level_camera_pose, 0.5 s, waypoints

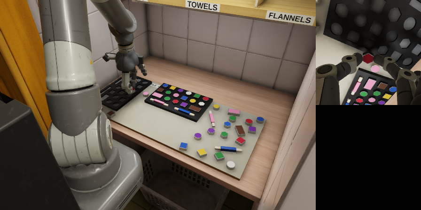R -140 578 852, 0 100 0, 22 0 98, 21, tips 0 -24 175, 30 113 166, 0 21 178, -30 113 166. Camera 647, -3 63 78, 100 4 0
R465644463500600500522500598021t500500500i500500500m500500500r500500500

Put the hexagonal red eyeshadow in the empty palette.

R457644470500600500572500570006t500502499m500498499
